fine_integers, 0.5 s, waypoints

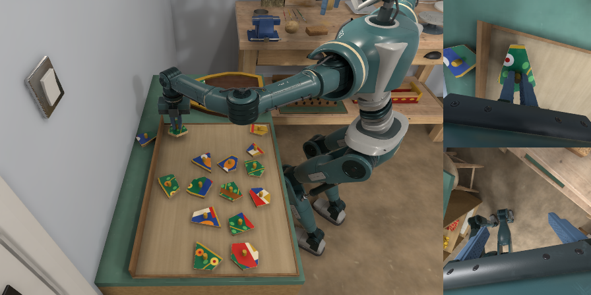R 356 -323 290, 0 0 -100, 0 -100 0, 110. L 456 534 60, 1 0 -100, -71 -70 -1, 11. Base. Camera -256 1040 801, 49 -51 -71, -73 -69 0
35581,-32273,29009,31413,-14,6,11000,45633,53390,6009,-28941,12120,-148,1117,0,0,0

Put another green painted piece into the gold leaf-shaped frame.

35590,-32298,28994,31416,-13,5,11000,50617,41109,9534,-29493,10622,-144,23,-10,4,2
